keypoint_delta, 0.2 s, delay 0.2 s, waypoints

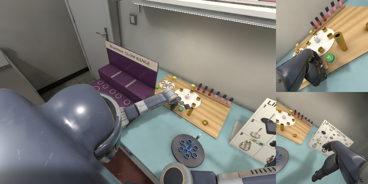R 419 411 111, 0 100 0, 77 0 63, 96, tips 15 -12 123, 21 106 124, 4 106 125, -13 107 122, -28 104 102. L 255 676 505, -1 100 0, -66 0 -75, 5, tips 18 -32 106, 18 -60 108, 7 -44 69, -10 -40 61, -21 -39 55. Base. Head 51 46. Camera 686, 0 72 70, 100 0 0

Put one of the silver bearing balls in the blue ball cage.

R500500500501501500501500500 L499490500505500503499500497t500496498i501506497m500500495r500499496l500499497 B500500501 E497498
